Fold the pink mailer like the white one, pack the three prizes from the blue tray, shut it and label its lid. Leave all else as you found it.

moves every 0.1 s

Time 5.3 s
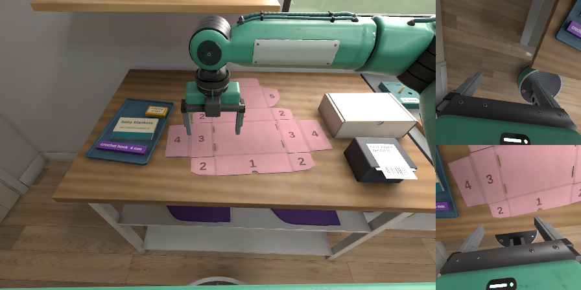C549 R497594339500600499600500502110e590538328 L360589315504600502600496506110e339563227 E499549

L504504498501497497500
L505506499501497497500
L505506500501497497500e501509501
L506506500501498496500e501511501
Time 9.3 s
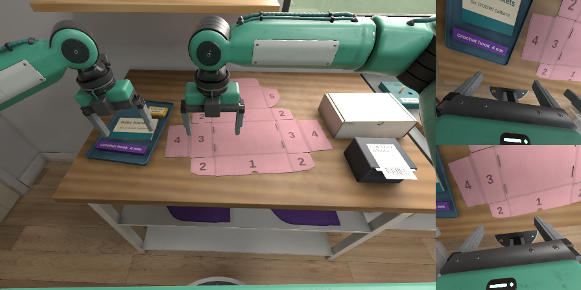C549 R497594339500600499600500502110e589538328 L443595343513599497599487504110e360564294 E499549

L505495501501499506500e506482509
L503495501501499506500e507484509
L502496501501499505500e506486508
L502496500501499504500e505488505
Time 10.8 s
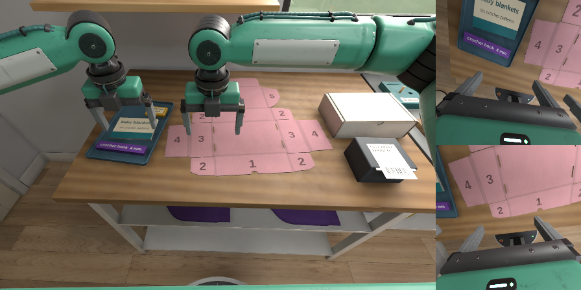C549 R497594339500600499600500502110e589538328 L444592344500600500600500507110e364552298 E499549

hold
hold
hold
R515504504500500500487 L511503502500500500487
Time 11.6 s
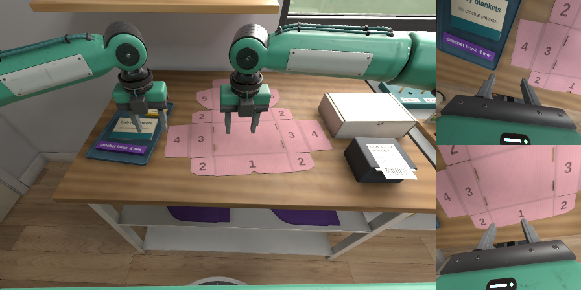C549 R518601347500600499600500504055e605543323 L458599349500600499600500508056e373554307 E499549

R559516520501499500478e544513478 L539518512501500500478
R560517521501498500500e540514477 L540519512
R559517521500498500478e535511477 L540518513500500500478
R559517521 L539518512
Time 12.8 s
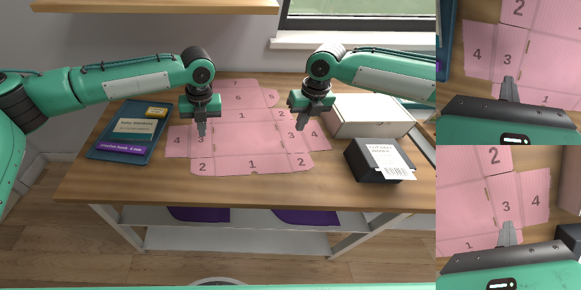C549 R562615364500600500600500507000e634552304 L488614360500600500600500507000e402561324 E499549

hold
hold
R498498499
L498499499
hold
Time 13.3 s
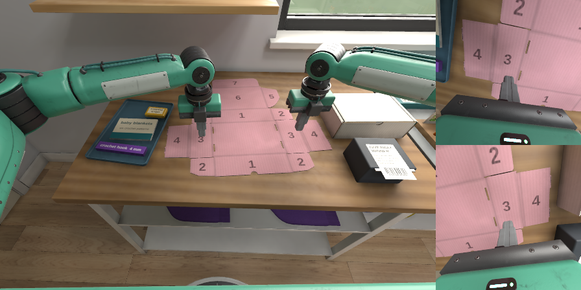C549 R562614364500600499600500507000e633552304 L487614359500600500600500507000e401561324 E499549

hold
hold
R499511496 L498511498
R499523494501499500500 L497523497
R499530495 L497529497
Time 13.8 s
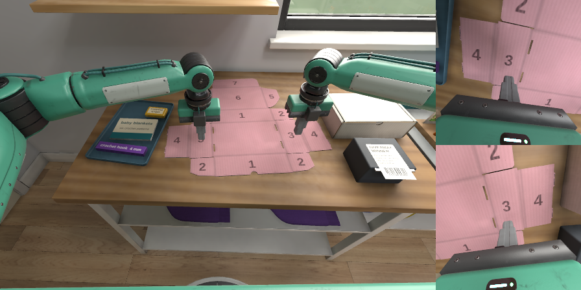C549 R562619363500600500600500507000e634554304 L487619359500600500600500507000e401564324 E499549

R499528496 L498527497
R499520497 L498520498
R499511497 L499511498
R499504494 L499504494
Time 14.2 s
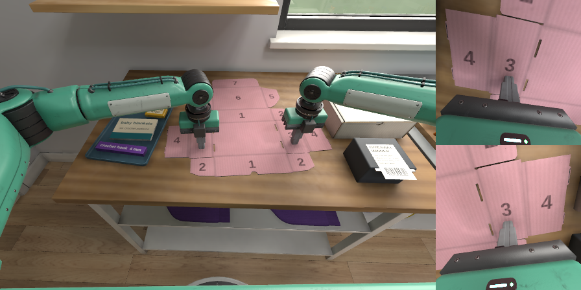C549 R562629362500600500600500507000e634559304 L486628359500600500600500507000e400569323 E499549

R498501488 L499502488
R498501483499499500500 L498502483500499500500e497499499
R498501479e506498495 L498502480
R498501478500499500500 L498501478499499500500
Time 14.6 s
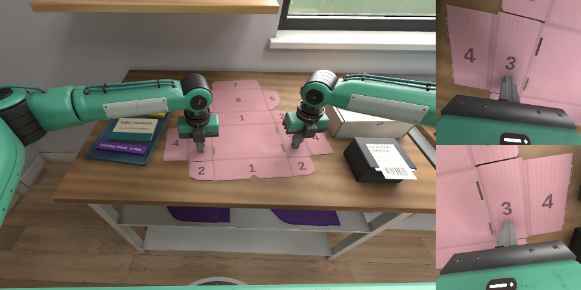C549 R561628357500600500600500508000e636558302 L486628353500600501600500508000e398568323 E499549

R497501477500498500500 L498501477499499500500
R498501478 L498501478
R498501478499499500500 L498501479499499500500
R498501478499499500500 L498501479
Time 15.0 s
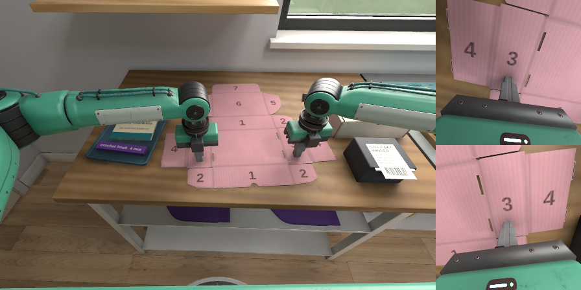C549 R561628348500600501599500510000e639558298 L485628345500600501600500510000e396568322 E499549

R498501478 L499501479499499500500
R498501481500499500500 L499501479499498500500
R498501485 L498501479
R499501491499499500500 L498501482
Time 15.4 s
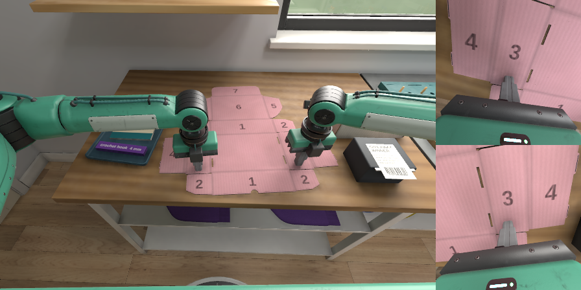C549 R560628341500600501599500511000e641558296 L485628336500600500599500512000e394569321 E499549

L498501486
L499501492500499500500
hold
hold
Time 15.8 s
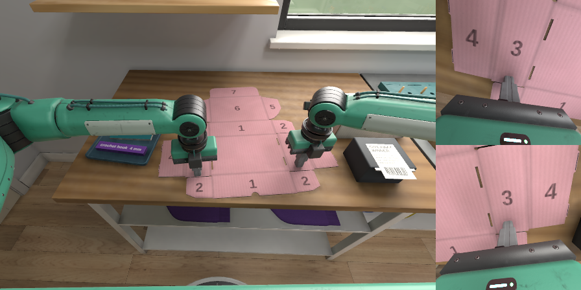C549 R560628340500600500599500512000e641558296 L485628333500600501599500512000e393570320 E499549

R499501496 L499501495
R499501493 L499501492
R499501489 L499501489
R499501487 L499501487e500498500
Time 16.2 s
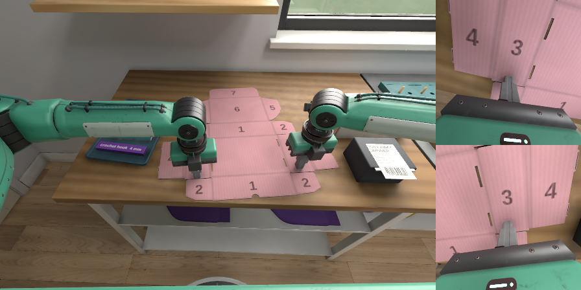C549 R560628338500600500599500512000e642559295 L485628330500600501599500512000e393570320 E499549

R499501488e501498498 L499501488e500498500
R499501490 L500501490
hold
hold
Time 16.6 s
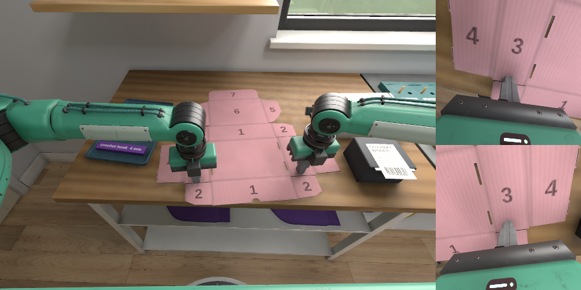C549 R560628334500600500599500512000e643558294 L485628327500600501599500512000e393569320 E499549

hold
R502490497 L498490497
R507481494 L494481494500501500500
R521485486501502500500 L483485486500502500500
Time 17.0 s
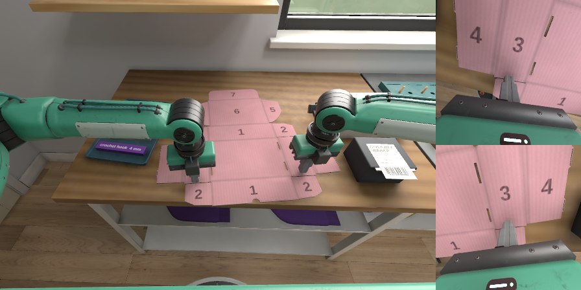C549 R561625333500600500599500512000e644556291 L484624325500600500599500512000e391567319 E499549

R533498477 L472498477500502500500
R531507478500502500500 L475508479500502500500
R521511485 L484512487
R510513493 L493513495
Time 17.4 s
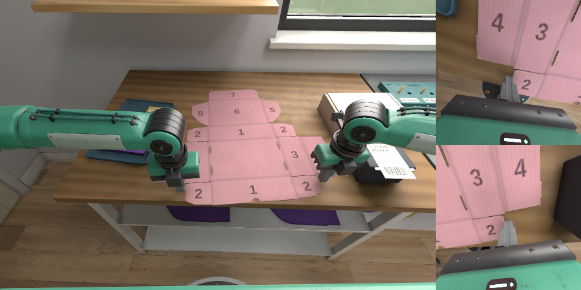C549 R573627325499600500600501509000e653558278 L474626318500600500600500509000e382569314 E499549

R504510498 L497510498
R500505500 L500504499
L500501499
hold
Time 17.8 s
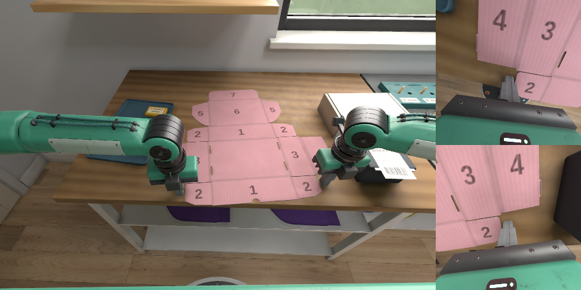C549 R574629325500600500600500509000e653559277 L474629318500600500600500509000e382570314 E499549

hold
R494500499 L505501499
R490500498 L509500499
R492498499 L508499499
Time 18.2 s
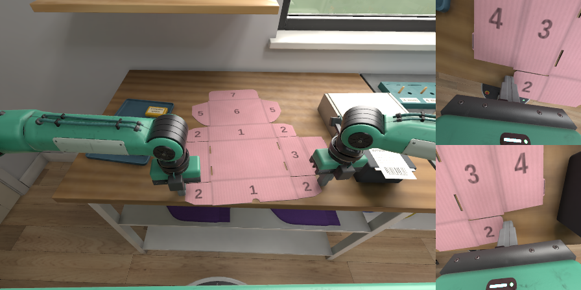C549 R573629325500600500600500509000e653559278 L475629318499600500600501509000e383570315 E499549

R496496499 L504496499
R495491499e499494504 L504491499
R494486498 L504486500
R492482498 L506482500
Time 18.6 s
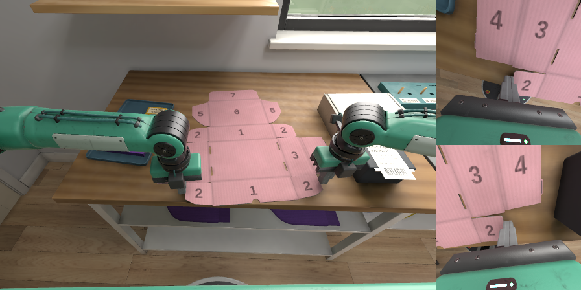C549 R572626324501600500600499509000e652558279 L476625317498600500600502509000e384569315 E499549

R490481499500500501500 L509481500
R487481499 L512481500
R488483498 L511484501
R499492499 L499492500
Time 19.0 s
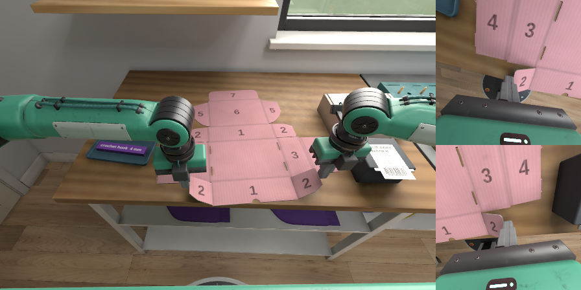C549 R569618324501600500600499509000e651555281 L479618318499600500600501509000e387565318 E499549

R513502500 L486502499
R516513500 L482514497e482504488
R511522500 L487523497
R504522500e500506500 L495522499
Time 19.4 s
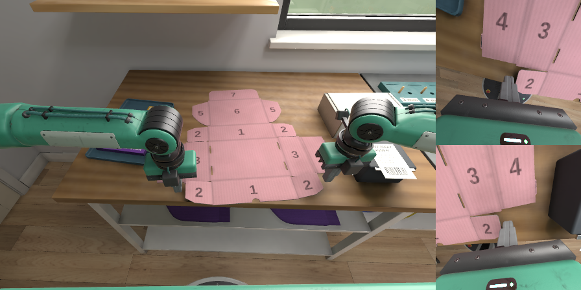C549 R575625325500600500600500509000e654557276 L473625317500600500600500509000e381566314 E499549

R498515500e498501505 L502515500
R492504499 L506505500
R489495498 L509495499
R488483498 L511483500
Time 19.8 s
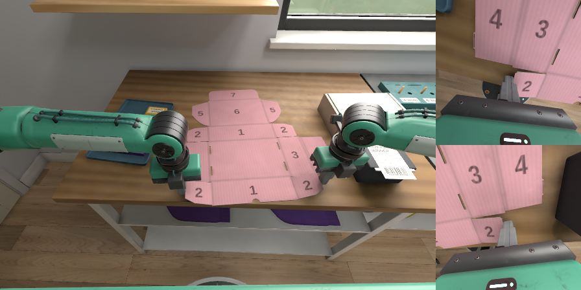C549 R572626324500600500600500509000e652557278 L476626317499600500600501509000e384568315 E499549

R487475498 L513475501
R480473498 L519474501
R473476497500500501500 L525477502500500498500
R467485497500500504500 L531485503500500495500
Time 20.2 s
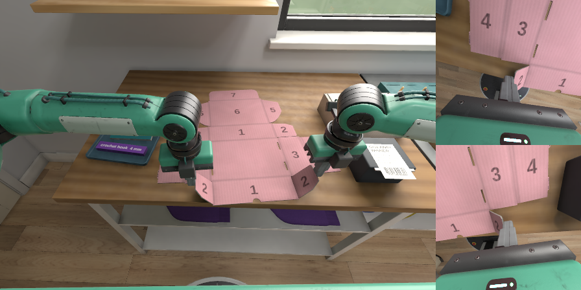C549 R563616324499600500600501509000e649554284 L485615318501600500600499509000e391563320 E499549

R465494497499500508500e489497518 L534493503501500493500
R469499497499500508500 L530500501501500492500
R474503497500500507500 L525504500501500493500
R477508496500500506500 L521508501501500494500
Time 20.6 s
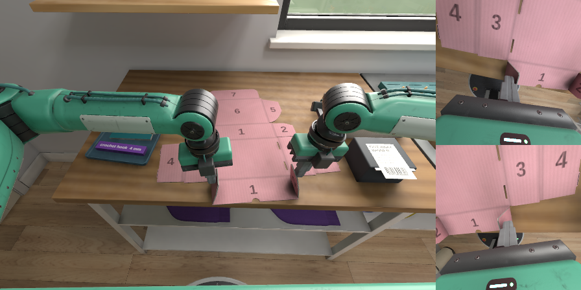C549 R551616323489599499599511508000e645554291 L497616319511599501599489509000e398566323 E499549

R480511497500500506500 L519511501501500494500
R483513498499499506500 L516513501501500493500
R484516498499500506500 L514516500501500493500
R487518498500500506500 L511518500501500494500e500514498
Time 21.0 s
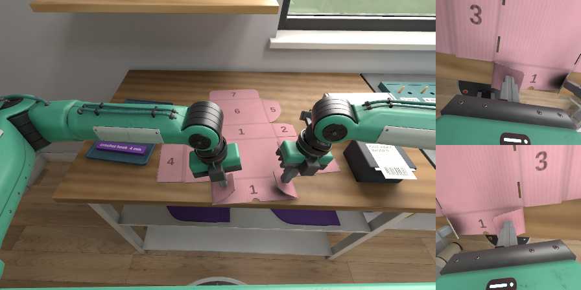C549 R544622322480598498598520508000e643558294 L504622320520598502598480509000e401572323 E499549

R492515499500500505500 L507515499500500495500
R500501499500500501500 L500501499500500499500
R506487500501500496500 L493487498500500504500
R513479500501500492500 L486479498500500508500
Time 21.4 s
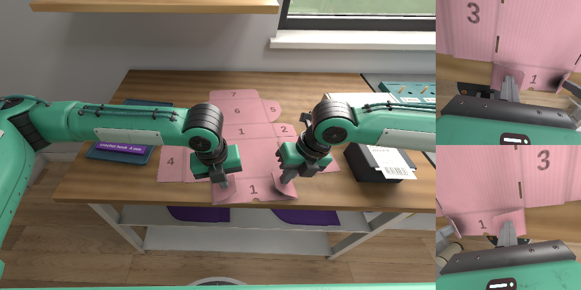C549 R545622322481598499598519509000e643559293 L503621320519598502598481509000e401572323 E499549

R518478500501500491500 L481479498499500509500
R522482501501500491500e503486495 L477483498499500508500
R523488501500500493500e506488491 L475488497499500507500
R523494501500500495500e508494488 L475494497500500505500
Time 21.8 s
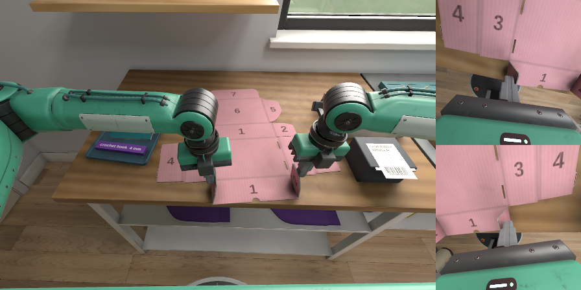C549 R554615323492600499599508509000e645553291 L494615319507600501599493509000e398565323 E499549

R520499501500500496500e508502489 L479499497500500503500
R511500500e503501495 L487500498
hold
hold
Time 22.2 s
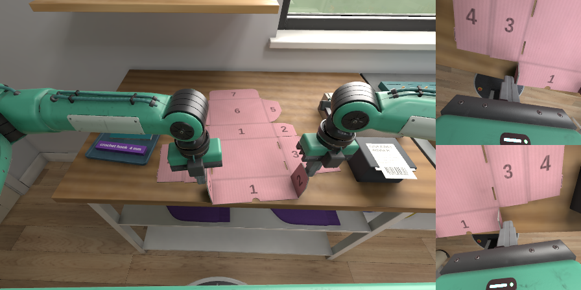C549 R559615323495600499599505509000e647553287 L489615318506600500599494509000e394564321 E499549

hold
hold
R510501511501500498500 L488501511500500503500
R519503526501501496500 L478503524500501505500
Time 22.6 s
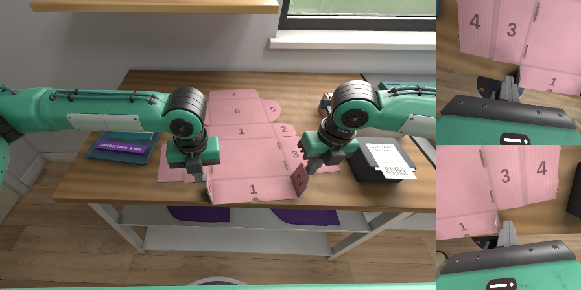C549 R562616327497600500600503509000e647553287 L486615322503600500600497509000e393564321 E499549

R519506542500501496500 L475506540
R514509553500500497500 L478509551500500502500e489499494
R510510559 L480511558
R508510560 L483511558
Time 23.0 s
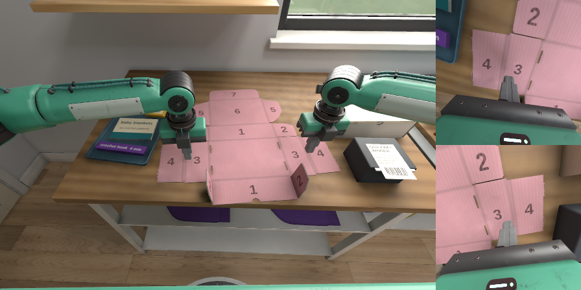C549 R567620350500600499600500508000e643555293 L477620344500600500600500508000e388564318 E499549

R507510560e477502528 L483511558
R506510559 L484511557e508504504
R505511551 L486513549e510503505
R504514538 L490514538e509504504
